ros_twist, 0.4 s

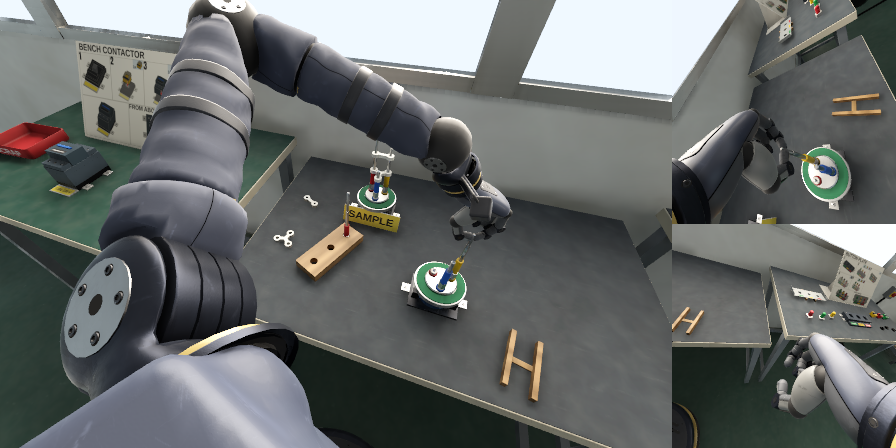R 360 -399 242, 0 26 -97, 100 0 0, 11, tips 17 28 106, 18 66 108, 6 43 74, -10 40 66, -21 39 59. L 516 160 198, 0 1 -100, -82 57 0, 0, tips 18 -37 106, 19 -53 108, 7 -45 62, -10 -42 56, -22 -42 51. Base. Head 50 47. Camera 102 61 606, 44 52 -73, 76 -65 0

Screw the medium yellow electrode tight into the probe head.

right_twist: {linear: {x: 0.000, y: 0.000, z: 0.000}, angular: {x: 0.00, y: 0.00, z: 0.00}}
right_gripper: {position: 0.011}
right_thumb: {thumb_x: 0.000, thumb_y: 0.000, thumb_z: 0.000}
right_index: {index_x: 0.000, index_y: 0.000, index_z: 0.000}
right_middle: {middle_x: 0.000, middle_y: 0.000, middle_z: 0.000}
right_ring: {ring_x: 0.000, ring_y: 0.000, ring_z: 0.000}
right_little: {little_x: 0.000, little_y: 0.000, little_z: 0.000}
left_twist: {linear: {x: 0.001, y: -0.003, z: 0.002}, angular: {x: -0.01, y: 0.00, z: -1.23}}
left_gripper: {position: 0.000}
left_thumb: {thumb_x: 0.000, thumb_y: 0.000, thumb_z: 0.000}
left_index: {index_x: 0.000, index_y: 0.000, index_z: 0.000}
left_middle: {middle_x: 0.000, middle_y: 0.000, middle_z: 0.000}
left_ring: {ring_x: 0.000, ring_y: 0.000, ring_z: 0.000}
left_little: {little_x: 0.000, little_y: 0.000, little_z: 0.000}
cmd_vel: {linear: {x: 0.000, y: 0.000}, angular: {z: 0.000}}
head: {pan: 0.00, tilt: 0.00}
